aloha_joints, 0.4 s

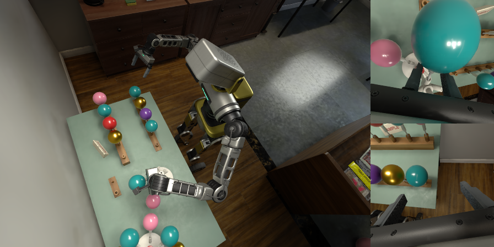R joints -37 57 47 126 78 -76 -11, 350 -407 259, 51 20 -84, 38 -93 1, 110. L joints 43 47 -28 98 72 -100 25, 479 267 250, 14 -29 -95, -12 -95 28, 36. Torso joints 481. Base. Camera 508 417 1207, -29 -36 -89, -92 35 16
[0.757, 0.820, -0.486, 1.707, 1.262, -1.740, 0.435, 0.33, -0.645, 0.997, 0.825, 2.202, 1.355, -1.333, -0.197, 1.00, 0.481, 0.000, 0.000, 0.000]

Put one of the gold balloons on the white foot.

[0.782, 0.846, -0.456, 1.753, 1.300, -1.784, 0.465, 0.33, -0.645, 0.996, 0.825, 2.202, 1.355, -1.333, -0.197, 1.00, 0.481, 0.000, 0.000, 0.000]
